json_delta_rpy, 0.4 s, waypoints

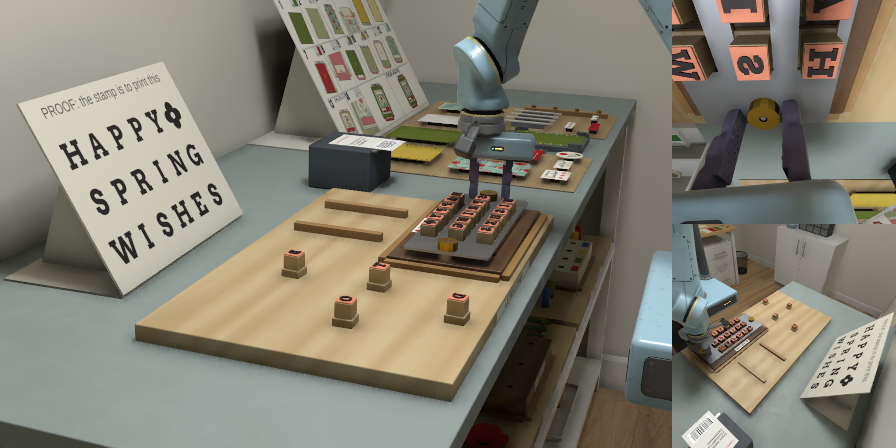R 444 -166 880, -1 1 -100, 98 20 -1, 35. Camera 135 1245 1287, 34 -89 -31, -93 -36 2

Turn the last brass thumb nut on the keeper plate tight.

{"arm": {"position": {"x": -9.1, "y": 12.8, "z": 0.1}, "rotation": {"roll": 0.5, "pitch": -0.4, "yaw": 52.5}}}
